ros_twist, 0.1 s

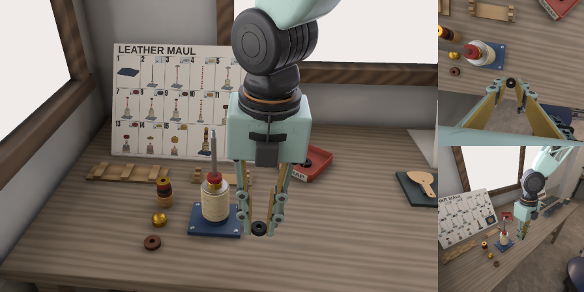R 583 602 83, 1 1 -100, -1 -100 -1, 28. Camera 113 623 562, 83 9 -56, 10 -100 -2

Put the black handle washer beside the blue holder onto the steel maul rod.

twist: {linear: {x: 0.003, y: 0.006, z: 0.245}, angular: {x: 0.00, y: 0.00, z: 0.00}}
gripper: {position: 0.001}
